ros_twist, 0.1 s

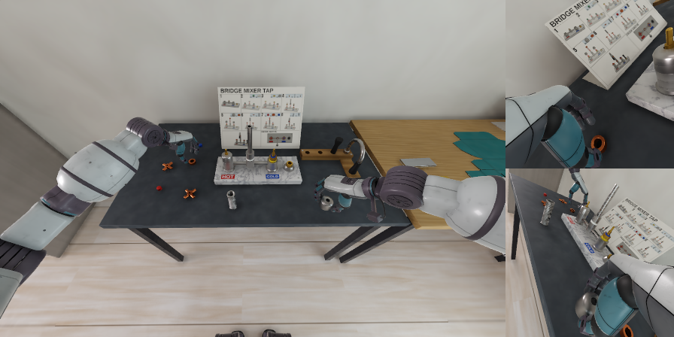R 517 -279 845, 2 1 -100, 77 63 2, 39, tips 21 27 153, 33 87 155, 9 87 154. L 772 302 835, 3 -1 -100, -94 35 -3, 46, tips 21 -24 153, 34 -91 155, 9 -91 154. Base. Head 0 50. Camera 203 0 1412, 64 0 -76, 0 -100 0

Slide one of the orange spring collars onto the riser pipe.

right_twist: {linear: {x: 0.133, y: 0.138, z: 0.106}, angular: {x: 0.00, y: 0.00, z: 0.00}}
right_gripper: {position: 0.024}
right_thumb: {thumb_x: 0.000, thumb_y: 0.000, thumb_z: 0.000}
right_index: {index_x: 0.000, index_y: 0.000, index_z: 0.000}
right_middle: {middle_x: 0.000, middle_y: 0.000, middle_z: 0.000}
left_twist: {linear: {x: 0.000, y: 0.000, z: 0.000}, angular: {x: 0.00, y: 0.00, z: 0.00}}
left_gripper: {position: 0.046}
left_thumb: {thumb_x: 0.000, thumb_y: 0.000, thumb_z: 0.000}
left_index: {index_x: 0.000, index_y: 0.000, index_z: 0.000}
left_middle: {middle_x: 0.000, middle_y: 0.000, middle_z: 0.000}
cmd_vel: {linear: {x: 0.000, y: 0.000}, angular: {z: 0.00}}
head: {pan: 0.00, tilt: 0.00}
